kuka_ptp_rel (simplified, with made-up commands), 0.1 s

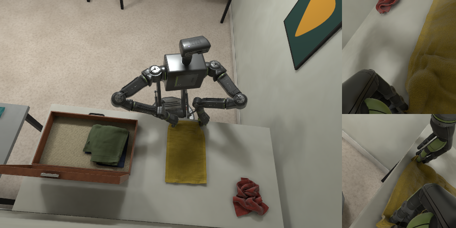R joints 92 60 -113 134 77 -37 -5, 305 -113 23, 1 -1 -100, 18 98 0, 0, tips 15 41 124, 22 55 127, 5 47 121, -12 47 122, -27 49 110. L joints 95 22 -115 132 58 -102 148, 355 107 27, 0 0 -100, -82 -58 0, 0, tips 14 -39 125, 20 -54 126, 1 -50 126, -12 -47 122, -28 -49 109. Torso joints 351. Base. Camera 923 -387 1516, -41 17 -90, 18 98 10

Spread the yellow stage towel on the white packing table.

R: PTP_REL {A1 -0.03, A2 0.16, A3 0.09, A4 0.20, A5 -0.57, A6 -0.10, A7 0.88}
L: PTP_REL {A1 0.38, A2 0.48, A3 0.55, A4 0.07, A5 0.88, A6 -0.37, A7 0.03}
